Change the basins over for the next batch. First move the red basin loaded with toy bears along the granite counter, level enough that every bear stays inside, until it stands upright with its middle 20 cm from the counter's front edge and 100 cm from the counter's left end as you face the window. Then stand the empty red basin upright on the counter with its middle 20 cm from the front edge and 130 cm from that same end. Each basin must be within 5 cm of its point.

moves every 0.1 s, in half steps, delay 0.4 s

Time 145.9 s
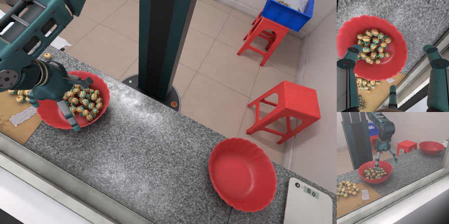C561 R442630319500600500455500411148t500416653i573542653m427542653e464547355

hold
R497508503496498502500t500506500i495497500m505497500
R496522507490496505500t500512500i490494500m510494500
R495530520482496508500t500511500i490494500m510494500
R498526533475494513500t500509500i491495500m509495500
R503516548471492514500t500506500i491495500m509495500
R506504559472492513500t500505500i491495500m509495500
R507494568474490511500t500505500i491495500m509495500
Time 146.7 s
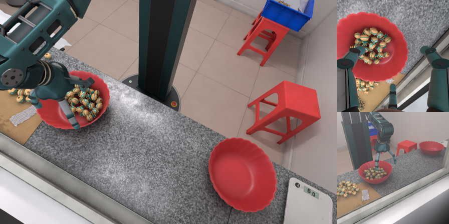C561 R441633319498600495457495410133t500425653i565538653m435537653e466550358

R507486570478490510500t500507500i491495500m509495500
R508482569481490507500t500508500i490494500m510494500
R507482568481490507500t500508500i490494500m510494500
R507486568482490508500t500508500i490494500m510494500
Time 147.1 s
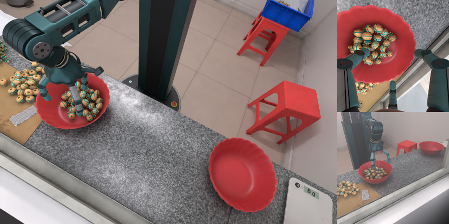C561 R441636330490596475463473411111t500434653i554531653m446531653e476566380

R507490568482490508500t500508500i490494500m510494500
R505492566481490507500t500508500i489494500m511494500
R505494563479492505500t500510500i489494500m511494500
R505496558479492505500t500512500i494496500m506496500
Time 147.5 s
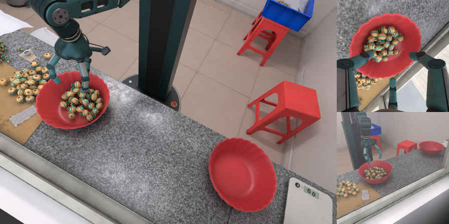C561 R443632345487591460472458414087t500443653i543525653m457525653e488573400

R503498554482492505500t500512500i495497500m505497500
R504498544485494505500t500513500i496498500m504498500
R503498532489496503500t500504499i494496498m506496498
R501498517493498502500t500510496i485491494m515491494
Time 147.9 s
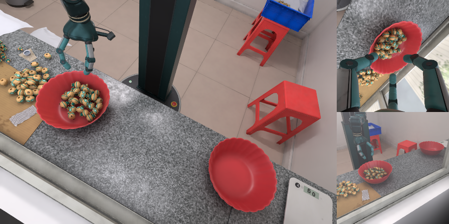C561 R444630358487583445480444420060t500455653i530517653m470517653e500573412

R500500506t500502499i498499499m502499499
Rt500507499i495497499m505497499
Rt500499502i508504503m492504503
hold
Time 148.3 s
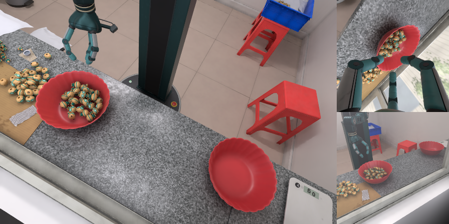C561 R445629367488576436485435425042t500467652i524514652m476514652e510572415

R500504500
R500518500e500518500
R500536500e500536500
R500546500e500544500
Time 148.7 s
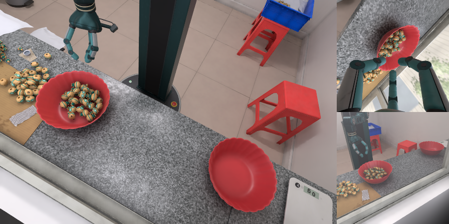C561 R445629367488576436486435426035t500472652i521512651m479512651e511572415

R500548500e500542500
R500544500e500542500
R500532500e500542500
Re500526500
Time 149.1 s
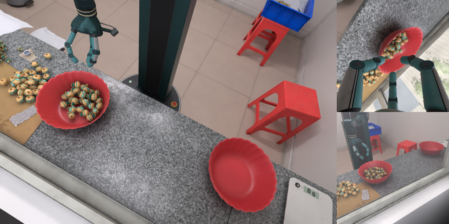C561 R445635367488576436485435426042t500470652i525515652m475515652e511575415

R500502500
hold
hold
hold
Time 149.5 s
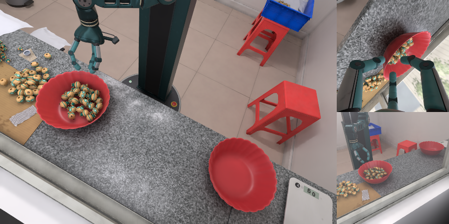C561 R445643367487576436485435426042t500470652i525515652m475515652e511585415

R498516493
R496534486
R496540480
R496540480
R498534485
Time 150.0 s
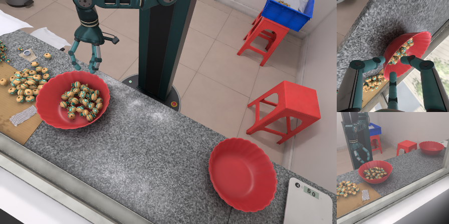C561 R445643367487576436485435426042t500470652i525515652m475515652e511586415

R498524490
R500512494
hold
hold
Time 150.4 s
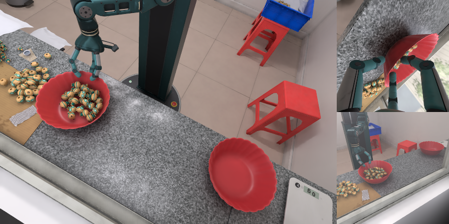C561 R444651363488576436486435426042t500470652i525515652m475515652e508586414

Rt500503500i498499500m502499500
Rt500505500i496498500m504498500
Rt500505500m504498500
Rt500505500i496498500m504498500
Rt500505500i496498500m504498500
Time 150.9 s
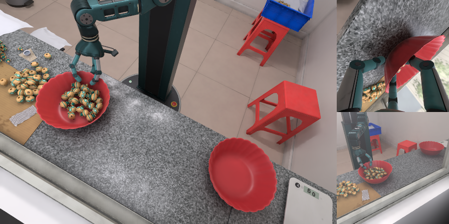C561 R444654362487576436486435426042t500470652i525515652m475515652e506586414

Rt500505500i496498500m504498500
Rt500505500i496497500m504497500
Rt500505500i496497500m504497500
Rt500505500i496497500m504497500
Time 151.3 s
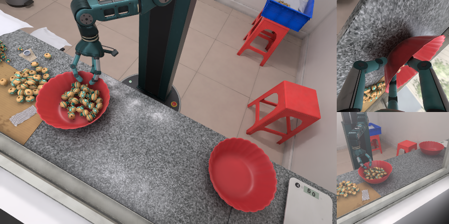C561 R444654362487576436485435426031t500477652i521512652m479512652e506586414

Rt500505500i496497500m505497500
Rt500505500i495497500m505497500
Rt500505500i495497500m505497500
Rt500500499i495497500m505497500
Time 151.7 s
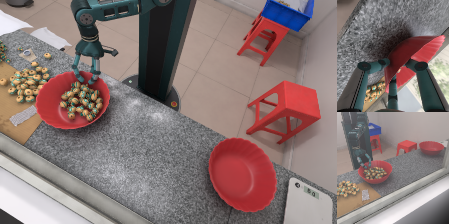C561 R444654362487576436485435426019t500483652i516509653m484509653e506586414

Rt500499499i495497499m505497499
Ri494497499m506497499
Ri495497500m505497500
Rt500501499i499499499m502499499
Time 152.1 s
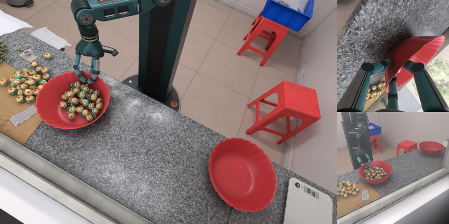C561 R444654362488576436485435426009t500487653i512507653m489506653e506586414

Rt500510495i489493492m511493492
Rt500518491i478488483m521488483
Rt500523486i473485477m527484476
R500496500t500521487i474485478m526485477
R500484500t500521487i475485479
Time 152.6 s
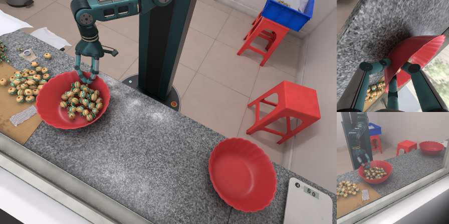C561 R444654362487576436485435426004t500485652i508504654m493504654e506586414

R500472500m526485478
R500466500t500521488
R500468500
R500478500
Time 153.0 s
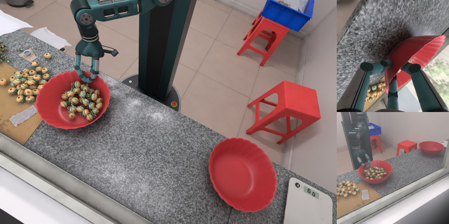C561 R444654362488576436485435425000t500488651i505503651m495503651e506586414

hold
hold
hold
hold
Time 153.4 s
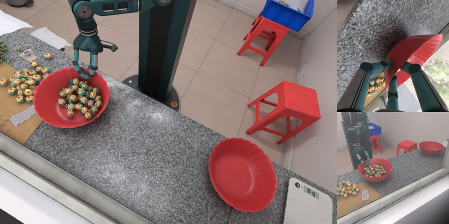C561 R444648362488576437485435425000t500488651i505503651m495503651e507586414

hold
R514498491494498500500
R530496481493494499500
R548494473491492498500
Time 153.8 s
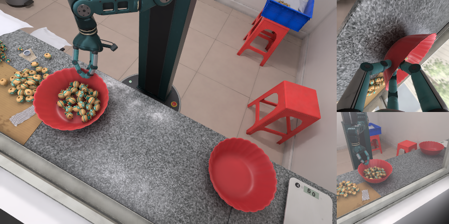C561 R444647362488576437485435425000t500488651i505503651m495503651e507586414

R562492464491490498500
R571494456491488498500
R574496453494488497500
R574498451496488499500
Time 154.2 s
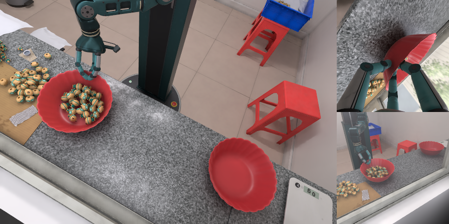C561 R448647359490575435487434426000t500488651i505503651m495503651e508586416

R575498449497488500500
R581498452
R588498453
R592498457
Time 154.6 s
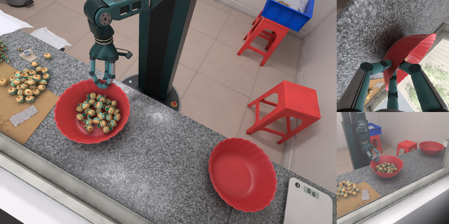C561 R463646349496573432492432428000t500488651i505503651m495503651e510585422

R595498459496500499500
R595498459496502499500
R594500458
R586506461
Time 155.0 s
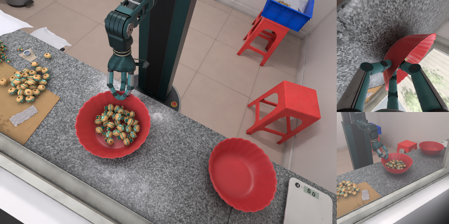C561 R481646339499573432495432427000t500488651i505503651m495503651e503585428

R575512465499498499500
R551522473
R527528484
R510526495
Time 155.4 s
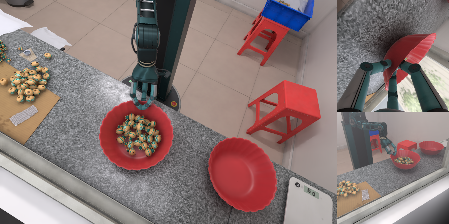C561 R502647331498572431494431428000t500488651i505503651m495503651e494586424

R501520501499498499500
R499510501
hold
hold
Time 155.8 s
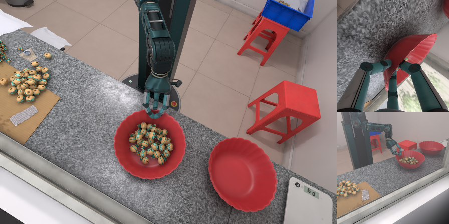C561 R511652326498572431494431428000t500488651i505503651m495503651e494587416

R499508499t500511495i486492491m514492491
R499508499t500499500i499500500m501500500
Ri501500500m499500500
Rt500499500i501501500m499501500
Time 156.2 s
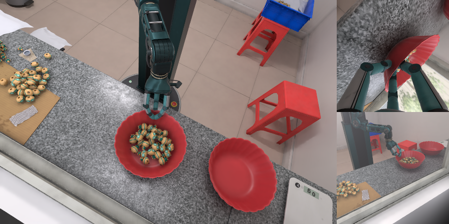C561 R512653326499572430494431428000t500489651i505503651m495503651e494587415

Rt500498500i501501499m499501499
Rt500498500i501501499m499501499
Rt500491500i510506500m489506500
Rt500489500i512507500m487507500
